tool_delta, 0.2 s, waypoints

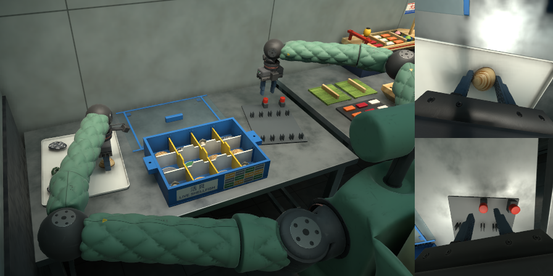R 309 837 1450, 0 100 0, 91 0 41, 44. L -342 908 1003, 0 100 0, 29 0 -96, 48. Base. Camera 929, 2 61 79, 100 -4 0

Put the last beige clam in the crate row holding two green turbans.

R500500500 L500500500500500500498
